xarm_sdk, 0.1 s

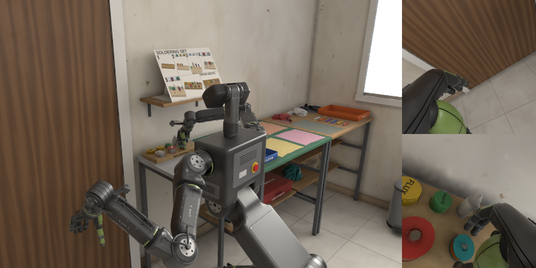R 577 -273 50, 1 -1 -100, 90 -44 1, 50, tips 15 14 125, 24 80 125, 6 79 125, -10 41 66, -21 39 59. L 156 569 64, 0 0 -100, -100 0 0, 96, tips 15 12 123, 21 -106 124, 4 -106 125, -13 -107 122, -28 -104 102. Base. Camera -716 1004 711, 63 -71 -31, -75 -67 0
right.set_servo_cartesian([577.4, -272.5, 49.9, 179.5, 0.1, 63.6])
right.set_gripper_position(446)
right.move_thumb(14.8, 14.3, 124.6)
right.move_index(23.8, 80.2, 125.2)
right.move_middle(6.2, 79.2, 125.3)
right.move_ring(-9.6, 40.5, 65.8)
right.move_little(-21.5, 38.6, 59.1)
left.set_servo_cartesian([156.3, 569.3, 64.4, -180.0, -0.1, -90.0])
left.set_gripper_position(850)
left.move_thumb(15.0, 12.0, 123.1)
left.move_index(21.1, -105.6, 124.2)
left.move_middle(4.0, -106.2, 125.3)
left.move_ring(-12.6, -106.9, 121.5)
left.move_little(-28.1, -104.4, 102.2)
base.move(0.0, 0.0, 0.0)

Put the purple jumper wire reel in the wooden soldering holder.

right.set_servo_cartesian([573.5, -273.8, 61.9, 178.0, -0.8, 63.8])
right.move_thumb(14.9, 14.4, 124.6)
right.move_index(23.5, 79.5, 125.4)
right.move_middle(6.2, 79.7, 125.3)
right.move_ring(-9.6, 40.8, 65.6)
right.move_little(-21.3, 38.7, 59.3)
left.set_servo_cartesian([156.3, 569.3, 64.4, -180.0, 0.0, -90.0])
